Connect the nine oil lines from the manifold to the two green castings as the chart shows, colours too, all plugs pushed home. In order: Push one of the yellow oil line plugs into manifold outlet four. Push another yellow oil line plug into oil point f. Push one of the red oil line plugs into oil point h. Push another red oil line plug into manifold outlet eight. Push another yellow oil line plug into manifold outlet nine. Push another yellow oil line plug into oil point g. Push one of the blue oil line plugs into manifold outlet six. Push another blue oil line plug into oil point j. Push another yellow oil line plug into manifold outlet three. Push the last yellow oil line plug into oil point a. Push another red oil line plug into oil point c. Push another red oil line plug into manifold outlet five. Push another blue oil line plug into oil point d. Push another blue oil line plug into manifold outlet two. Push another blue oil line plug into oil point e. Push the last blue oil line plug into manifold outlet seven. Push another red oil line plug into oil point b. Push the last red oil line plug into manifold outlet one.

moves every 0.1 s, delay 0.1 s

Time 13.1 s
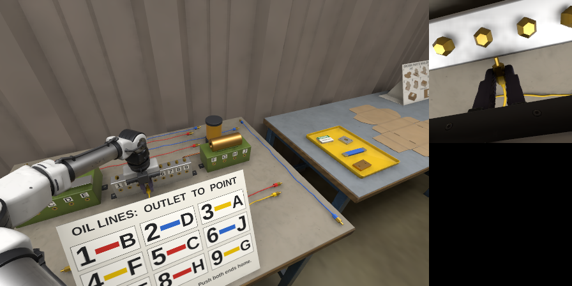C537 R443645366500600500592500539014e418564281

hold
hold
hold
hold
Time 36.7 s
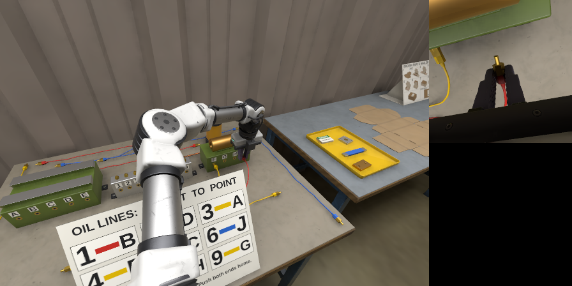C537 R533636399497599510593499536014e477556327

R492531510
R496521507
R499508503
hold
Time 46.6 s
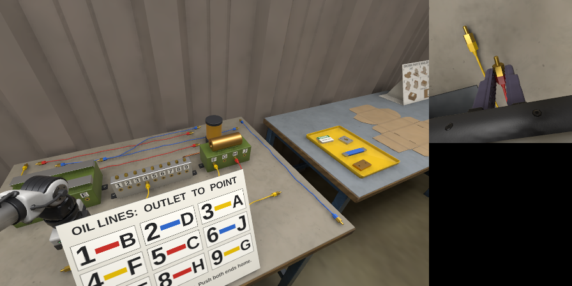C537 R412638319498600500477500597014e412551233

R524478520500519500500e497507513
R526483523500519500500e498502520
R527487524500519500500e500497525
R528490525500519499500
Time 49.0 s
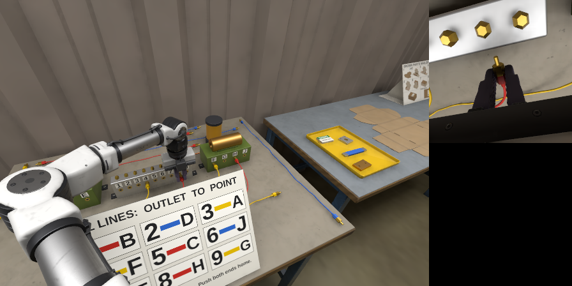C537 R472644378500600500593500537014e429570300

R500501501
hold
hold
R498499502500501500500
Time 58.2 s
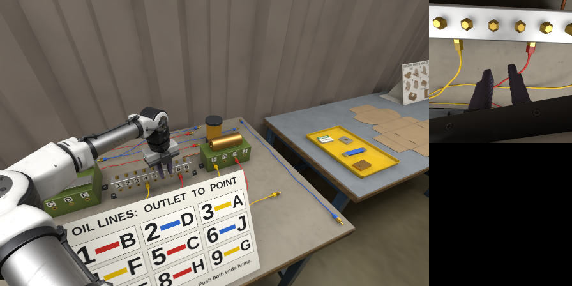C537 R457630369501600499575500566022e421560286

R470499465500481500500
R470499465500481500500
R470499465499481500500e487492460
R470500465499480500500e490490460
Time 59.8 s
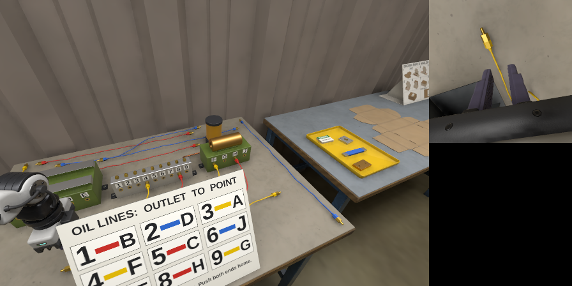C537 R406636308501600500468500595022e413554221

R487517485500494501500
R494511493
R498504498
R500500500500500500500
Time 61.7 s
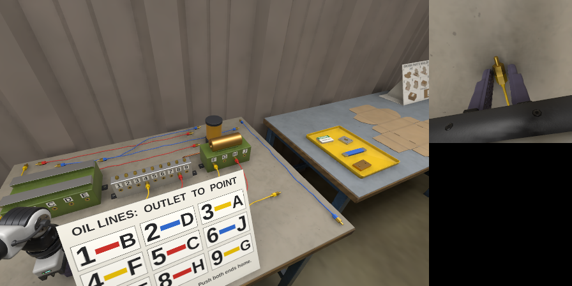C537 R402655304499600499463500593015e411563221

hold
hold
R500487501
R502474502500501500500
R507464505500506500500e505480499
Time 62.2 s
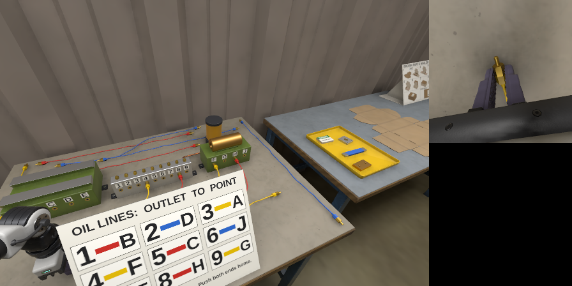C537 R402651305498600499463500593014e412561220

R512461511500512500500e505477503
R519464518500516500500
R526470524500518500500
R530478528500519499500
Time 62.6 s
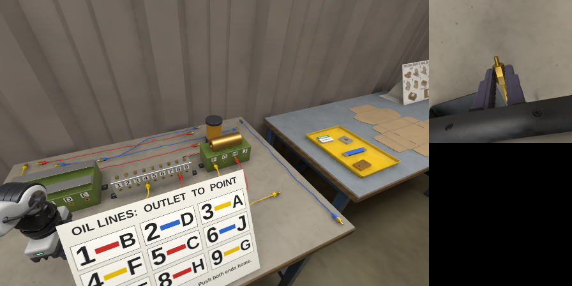C537 R409635311498600500481500598014e413552224

R532484530500519499500e497494527
R533489531500519500500e497495531
R534492531500519500500e498497533
R535495532500519499500
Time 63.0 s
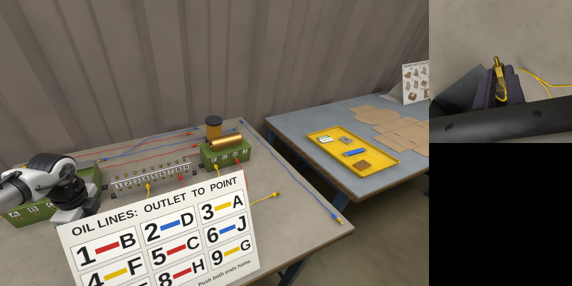C537 R423629324498600500510500599014e412551238

R534497532500519499500
R534499532500519500500
R535500532501518500500e503503539
R535500532501518500500e505502539
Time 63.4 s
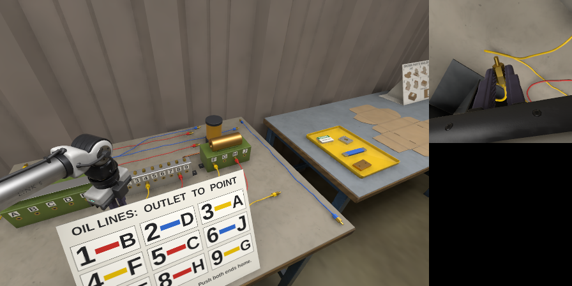C537 R438627337499600500539500592014e412553254

R535500531500519500500e507504540
R535501531500519500500e509506541
R534501532500519500500e511506540
R534501532500519499500e513507540
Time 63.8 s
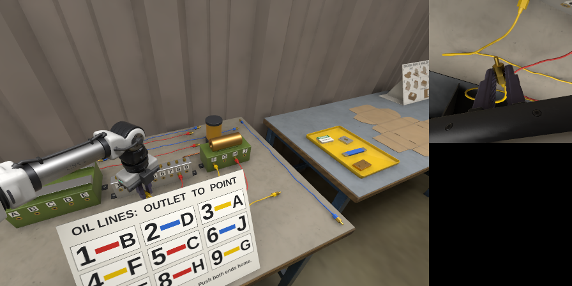C537 R453628351499600500563500578014e416555272

R534501532500519499500e515508540
R534502532501518500500e518508540
R534504532501518500500e520507538
R533507532500519500500
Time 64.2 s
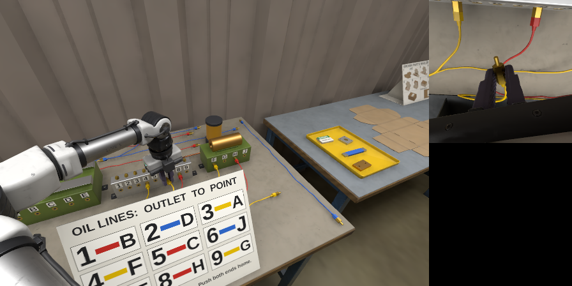C537 R468629365500600500582500557014e424558290

R531510532500518500500
R523517526501512500500
R513525520501505500500
R504530516e510517515
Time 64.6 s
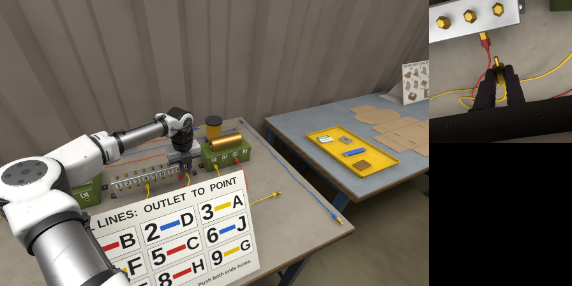C537 R480635377500600500593500538014e432565302

R499530513e507514510
R498520508
R499507503
R499501500
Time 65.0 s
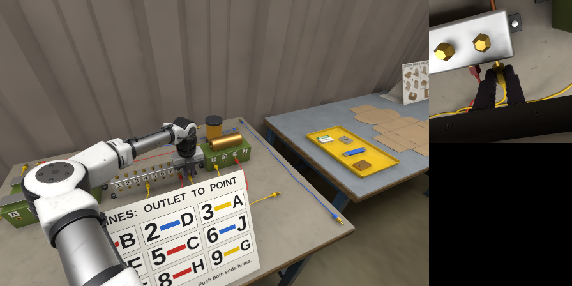C537 R480645382500600501593500538014e434570305

hold
hold
hold
R498500502500501500500
R497500505501502501500
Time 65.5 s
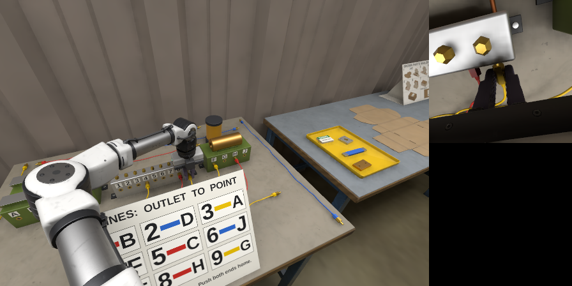C537 R480645382500600501593500537014e434570305

R496500507
R496500508
R497500508
R496500510
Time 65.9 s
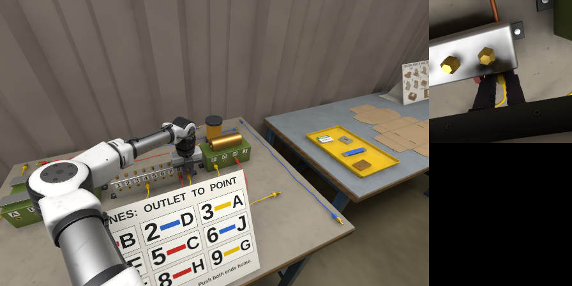C537 R478645385499600501593500536014e435571307

R496500511
R496500511
hold
R498500505
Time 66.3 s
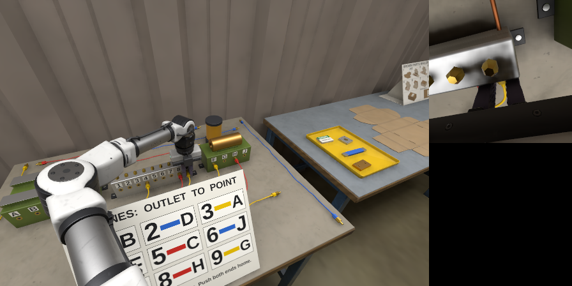C537 R478645387500600500593501536014e436571308

R500500501
R501500498
hold
R501499498
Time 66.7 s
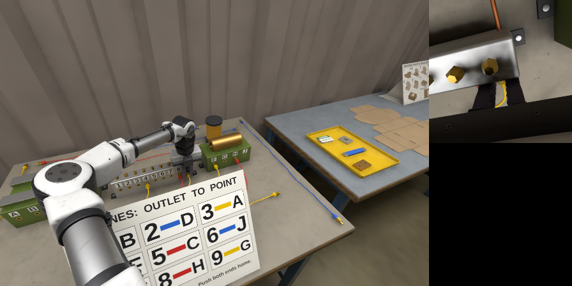C537 R478645386499600502593500536014e435571307

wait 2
R501499499500500500510
R501499499500500500508
R500499500
hold
R500500500
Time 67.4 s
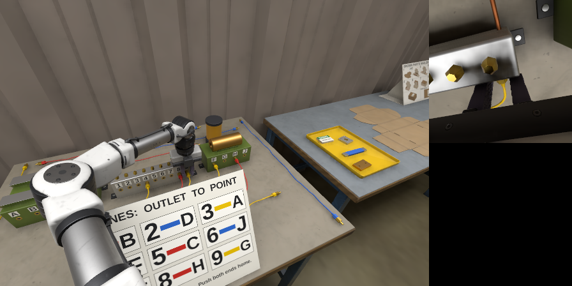C537 R478645386499600502593500536024e435571307

hold
hold
hold
R501487498e500490499
R503475497e500484498
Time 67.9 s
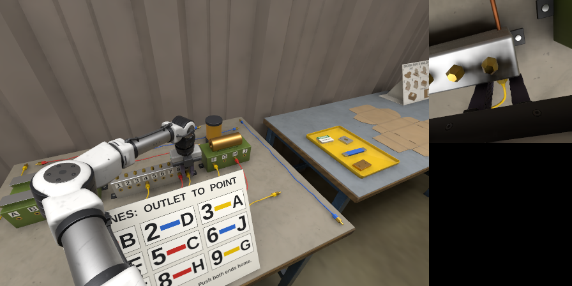C537 R478645386499600502593500536022e435569306

R505470498500505500500e501484498
R509472499500511500500e502487499
R520480497500515500500e505492503
R532488495501517500500e508494506
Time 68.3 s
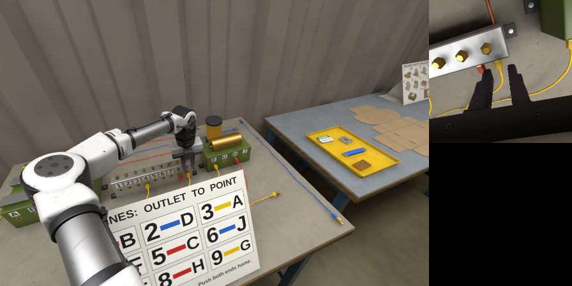C537 R481632385499600503597500526022e436564306

R537495494501519500500e510496508
R538497493501519500500
R538498493501519500500
R538498493501519500500
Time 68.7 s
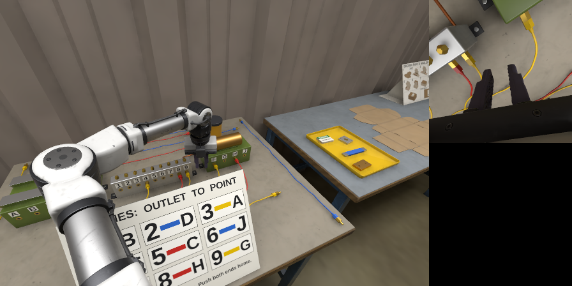C537 R497630382500600504600500498022e441563310

R539499492500519500500e514500511
R539500492500519499500e516499512
R538500492501519499500
R538500493501519499500
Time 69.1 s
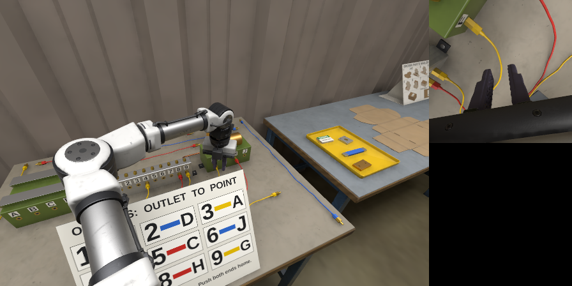C537 R514629379502600505595500469022e447563315

R539500493501519500500
R539501492501519500500
R538501492501519499500e519501511
R538502492501519499500e520502511
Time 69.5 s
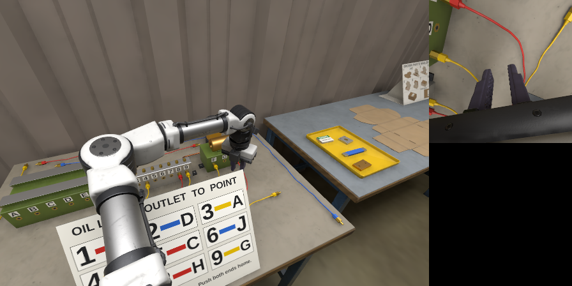C537 R531630375504600506582500443022e455565321

R538503492501519499500e523503512
R538505492500519499500
R538507492500519499500
R537508493501519499500
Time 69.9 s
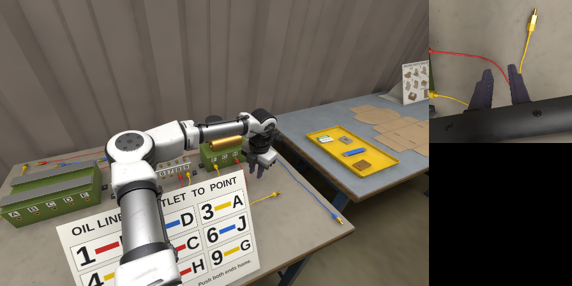C537 R547631372506600505563500422022e466567326

R536511493501519499500e524507509
R534515492501518499500
R526518494500512499500
R518517497500506499500
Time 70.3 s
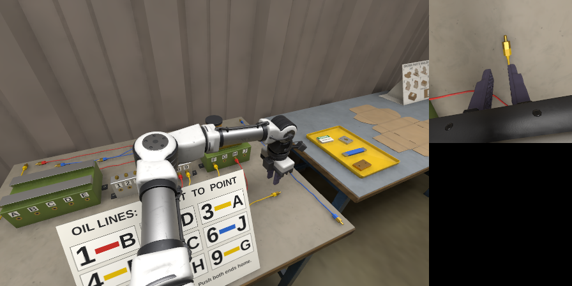C537 R562637368509600504539500408022e476572329

R509511498
hold
hold
hold
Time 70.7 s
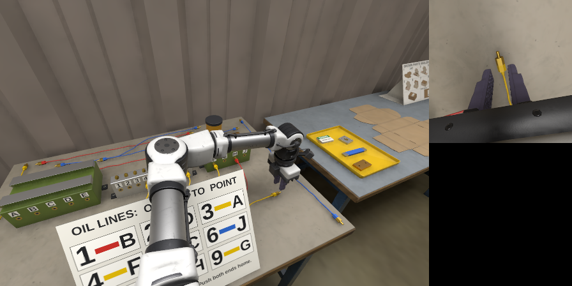C537 R566641368510599504537500407022e477573330

Re501495500
Re502483499
R500499500500501500500e506470498
Re509465497
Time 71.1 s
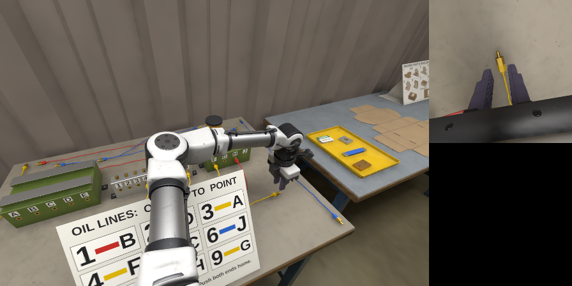C537 R566641368510599504536500407022e479567329

Re512465496
Re513467495
Re514469494
Re515471493
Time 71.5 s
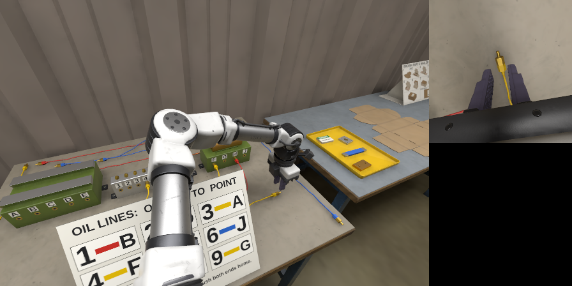C537 R566641368509599503536500407022e484552327

Re511481495
hold
hold
hold
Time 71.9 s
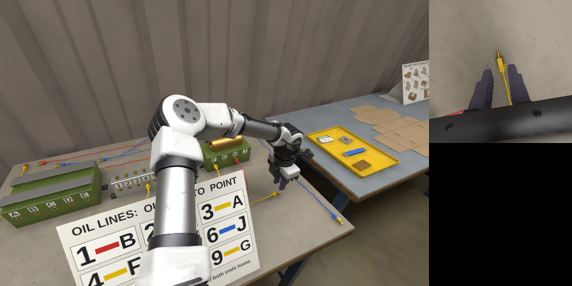C537 R566641368510599503536500407022e487547326

R498509500500499500500e496510503
R496518500e492518505
R497526500501499499500
R498528500501499499500
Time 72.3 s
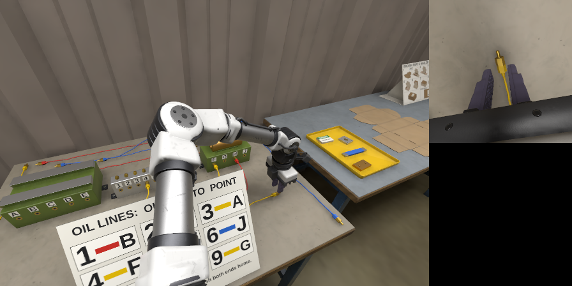C537 R565647368510599504537500407022e485553328

R499523499
R500515500
R500507500
hold
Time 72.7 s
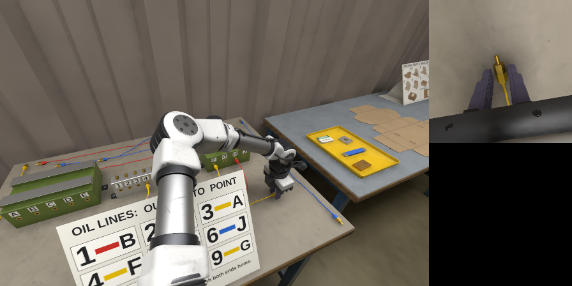C537 R564655368510599504538500407022e485558329

hold
R500500500500500499477
hold
hold
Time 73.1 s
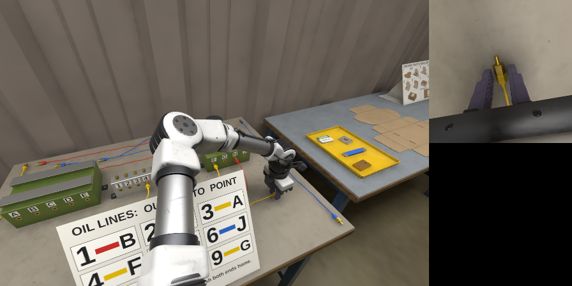C537 R564655368511599504538500407015e484558329

hold
hold
hold
R499488500
R499476500500499500500
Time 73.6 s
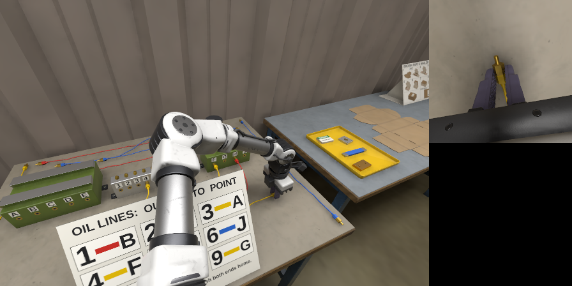C537 R564653368511599504538500407014e484557328

R498471501500494501500
R497473503500489501500e494490496
R495475504500485500500e490494496
R492477505500483500500e489498497
